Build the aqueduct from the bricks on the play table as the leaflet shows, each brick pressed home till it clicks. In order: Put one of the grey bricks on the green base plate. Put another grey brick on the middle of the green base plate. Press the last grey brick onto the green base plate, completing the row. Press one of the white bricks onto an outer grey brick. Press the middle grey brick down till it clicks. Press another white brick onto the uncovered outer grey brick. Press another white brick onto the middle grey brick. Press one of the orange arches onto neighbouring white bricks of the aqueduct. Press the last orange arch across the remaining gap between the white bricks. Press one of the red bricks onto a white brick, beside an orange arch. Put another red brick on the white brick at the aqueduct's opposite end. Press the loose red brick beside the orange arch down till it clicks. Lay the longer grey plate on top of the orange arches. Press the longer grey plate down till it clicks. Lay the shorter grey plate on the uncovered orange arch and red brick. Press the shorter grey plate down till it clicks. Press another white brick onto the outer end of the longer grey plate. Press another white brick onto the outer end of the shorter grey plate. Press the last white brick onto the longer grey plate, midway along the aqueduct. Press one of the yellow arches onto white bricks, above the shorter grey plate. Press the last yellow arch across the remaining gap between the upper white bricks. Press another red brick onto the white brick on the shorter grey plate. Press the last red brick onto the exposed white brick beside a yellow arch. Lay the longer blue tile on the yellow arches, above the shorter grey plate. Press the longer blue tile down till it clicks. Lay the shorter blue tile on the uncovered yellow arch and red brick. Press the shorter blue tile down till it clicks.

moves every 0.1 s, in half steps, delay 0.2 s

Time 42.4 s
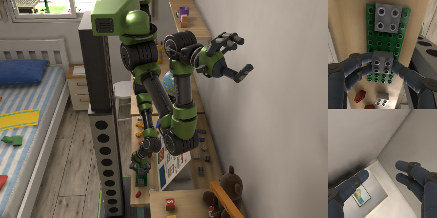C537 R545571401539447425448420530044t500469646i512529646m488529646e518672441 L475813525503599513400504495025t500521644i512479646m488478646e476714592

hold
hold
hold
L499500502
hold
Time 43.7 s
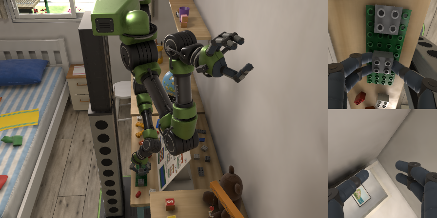C537 R545571402539447425448420530044t500469646i512529646m488529646e518672441 L475814524503599513400504496025t500521644i512479646m488478646e476714591

L497508501
L499510502
L499512502
L498516504
L498516504
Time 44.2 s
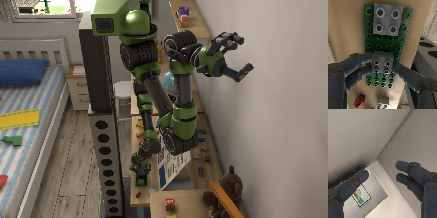C537 R545571402539447425448420530044t500469646i512529646m488529646e518672441 L475815524504599513400504496025t500521644i512479646m488479646e476713589

L498514504
Lt500475489i500520493m500520493
hold
hold
L498516504
L498518504
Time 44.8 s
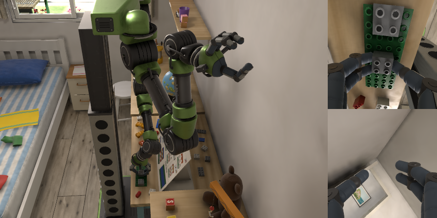C537 R545571402539447425448420530044t500469646i512529646m488529646e518672441 L475816524504599513400504496025t500521644i512479645m488479646e476713588

hold
L500518504
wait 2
L499510502t500487495i500511497m500511497
L499502502t500499500i500501500m500501500
L499500502t500501500i500499500m500499500
Lt500502500i500497500m500497500
Lt500503500i500496500m500497500
Lt500505501i500494501m500495500
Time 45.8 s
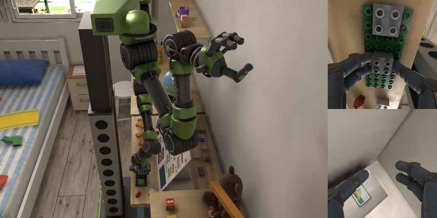C537 R545571401539447425448420530044t500469646i512529646m488529646e518672441 L475816524504599513400504496028t500522644i512478645m488477646e476713589

Lt500507502i500493502
Lt500509502i500492502m500496501
L498494504i500492502
L498484504t500502500i500492502
L500466500502502501500t500499500i500496501
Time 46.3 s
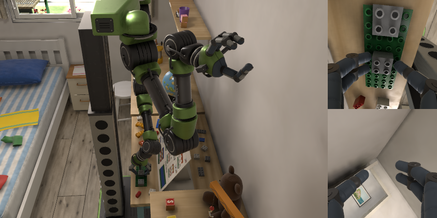C537 R545571402539447425448420530044t500469646i512529646m488529646e518672441 L475816524504599513400504496040t500530645i512473645m488472646e476713589

L504444495500508500500i500501500
L514434482500528500500i500503499
L531430465501558498500
L548434445499586497500
L559436432499604497500i500501500
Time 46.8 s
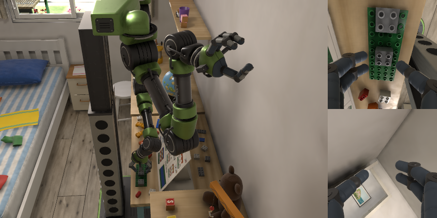C537 R545571401539447425448420530044t500469646i512529646m488529646e518672441 L476810524504599513400504498045t500531645i512467647m488470647e476714592

L564438424501612498500
L566434420501616498500
L567430418501616498500
L568424416498616499500
L568416414498612499500
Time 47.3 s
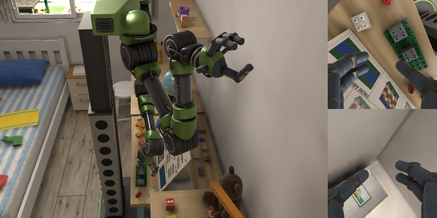C537 R545571401539447425448420530044t500469646i512529646m488529646e518672441 L488796509513599506424506564044t500531645i512470646m488470647e479705573

L569408413498608499500
L575400415500600500500
L581392420500592500500
L587388431500580500500
L593388447498568499500
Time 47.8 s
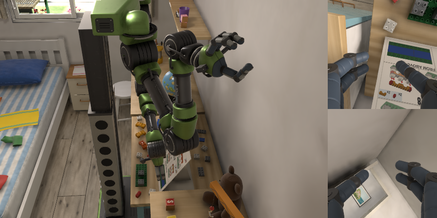C537 R545571402539447425448420530044t500469646i512529646m488529646e518672441 L503779491512599494491507599044t500531645i512470646m488470647e482691556

L594396465498556499500
L591410483498544499500
L582428497500532500500
L575446509500522500500
L566462518500514500500
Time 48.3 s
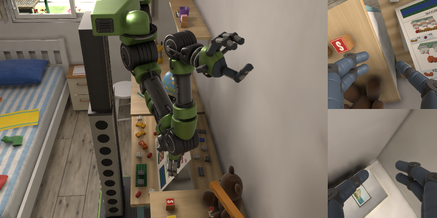C537 R545571401539447425448420530044t500469646i512529646m488529646e518672441 L522758479507599488538508592044t500531645i512470646m488470647e488685552

L564474528498508499500
L559486539
L560494548498500499500
L558504556500496500500
L556512562499492502500
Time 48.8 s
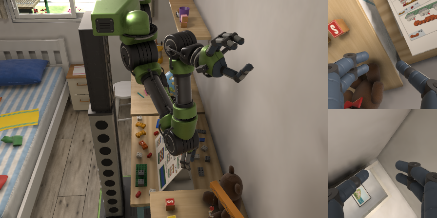C537 R545571401539447425448420530044t500469646i512529646m488529646e518672441 L537750483506599487548509587044t500531645i512470646m488470647e494687556

L550518564499490502500
L543522561500488500500
L538524558500488500500
L535524559500486500500
L537532569500484500500
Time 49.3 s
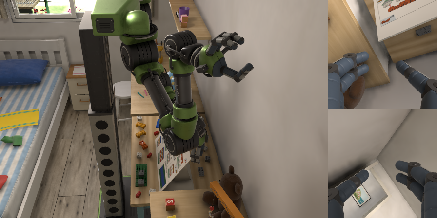C537 R545571402539447425448420530044t500469646i512529646m488529646e518672441 L547752493505599487544510589044t500531645i512470646m488470647e499693564

L543538580498480499500
L549550596498476499500
L554556611497472501500
L552562619499470502500
L550564620499468502500
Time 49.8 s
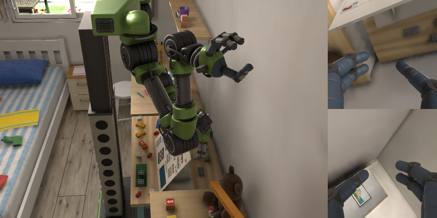C537 R545571401539447425448420530044t500469646i512529646m488529646e518672441 L557759509507599487532510594044t500531645i512470646m488470647e501699573

L545560612500470500500
L538552602498472499500
L530542585498476499500
L522534569498480499500
L514524548500486500500
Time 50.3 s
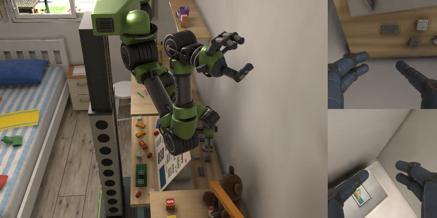C537 R545571402539447425448420530044t500469646i512529646m488529646e518672441 L568772532508599488512511599044t500531645i512470646m488470647e503705585

L507514529
hold
hold
hold
hold
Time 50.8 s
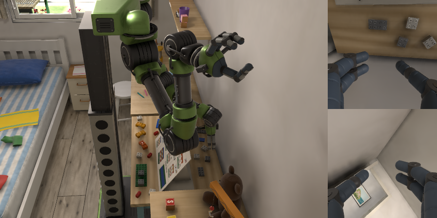C537 R545571402539447425448420530044t500469646i512529646m488529646e518672441 L571777541510599488502512599044t500531645i512470646m488470647e503707590

hold
hold
L497496503
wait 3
R497500503 L497500501
R497508503e501512503 L497508501e503506497
R497522503e502526501 L497522501e503522497
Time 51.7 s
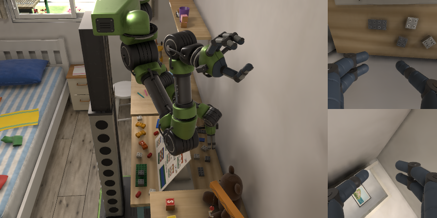C537 R545571402539447425448420530044t500469646i512529646m488529646e518672441 L571777541510599488502512599044t500531645i512470646m488470647e503707590

R497540503e499544502 L499542502e503540497
R497556503e498560504 L499558502e503550497
R497566503e497570507 L499566502e504552495
R497562503e498566505 L499562502e503552497
R496556505e498560504 L497556501e503552497
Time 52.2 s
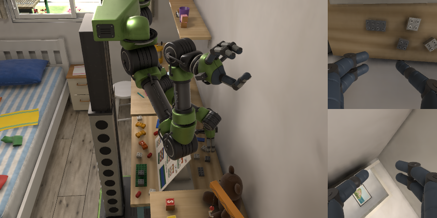C537 R545579401539447425448420530044t500469646i512529646m488529646e518678441 L571784541510599488502512599044t500531645i512470646m488470647e503712590

R496552505e499556502 L497552503e503552499
R496550505e500554500 L497550503e503552499
R497544503e503548497 L497546503e501552498
R497532503e505534493 L499532502e501548498
hold
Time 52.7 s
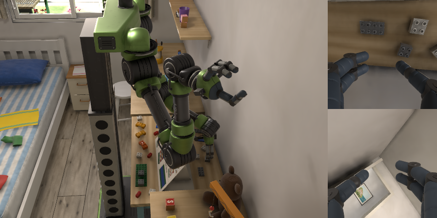C537 R545591402539447425448420530044t500469646i512529646m488529646e517690442 L571796541510599488502512599044t500531645i512470646m488470647e504723590

hold
L497500501
hold
hold
hold
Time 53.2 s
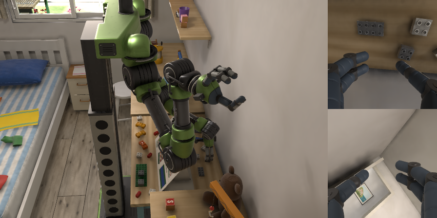C537 R545594402539447425448420530044t500469646i512529646m488529646e518694441 L571799541510599488502512599044t500531645i512470646m488470647e503730590

L504504515505502504500
L513510530511506509500
L521518546516510514500
L523524556518512514500
L514530552515510511500
L503534543510508507500
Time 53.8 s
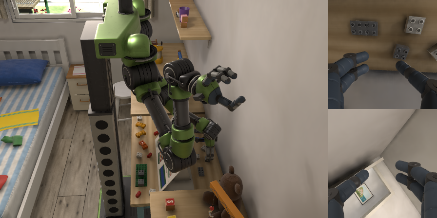C537 R545594402539447425448420530044t500469646i512529646m488529646e518694441 L572801545505600493504507600044t500531645i512470646m488470647e506728589

L493532530
L489524519
L491514511
hold
hold
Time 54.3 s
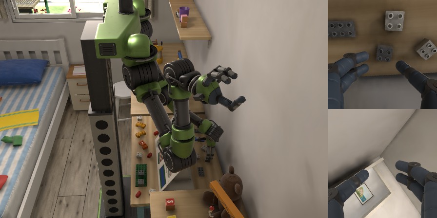C537 R545594402539447425448420530044t500469646i512529646m488529646e518694441 L574807553500600499509501600044t500531645i512470646m488470647e509727590

hold
hold
hold
L500518500500506500500
L502536501501510498500
L502546501
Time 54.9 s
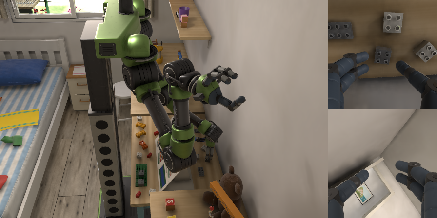C537 R545594402539447425448420530044t500469646i512529646m488529646e518694441 L573808554500600500509500600044t500531645i512470646m488470647e508727590

L502542501t500496500i500504500m500505500
L500530500500502500500t500489500i500512500m500511500
L499520502t500493499i500505499m500506499
Lt500498500i500502500m500503500
Lt500498500i500501500m500502500
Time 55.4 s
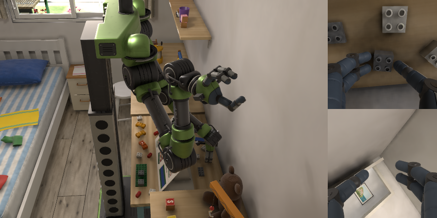C537 R545594402539447425448420530044t500469646i512529646m488529646e518694441 L574816553500600500514500599031t500525645i512476647m488476647e511725587

Lt500487496i500510498m500510497
Lt500477491i500518495m500519494
Lt500473487i500522492m500522491
Lt500476489i500520493m500521492
Lt500477490
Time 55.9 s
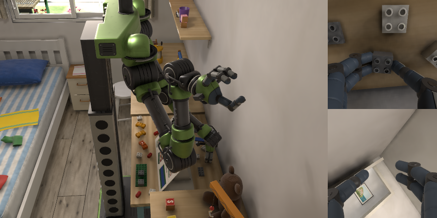C537 R545594402539447425448420530044t500469646i512529646m488529646e518694441 L574817553500600500514500599026t500521645i512478646m488478646e512724587

Lt500478491
L497496501
L497488501t500479491
L496482498
L497478492
L497472481500498500500
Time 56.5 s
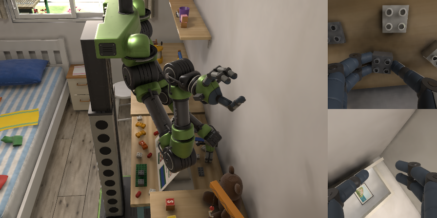C537 R545594402539447425448420530044t500469646i512529646m488529646e518694441 L574816553500600500514500599025t500521644i512478646m488478646e512724587

L497466468500492500500
L491464461500478500500
L482468457500458500500
L473476457500440500500
L469482460500426500500
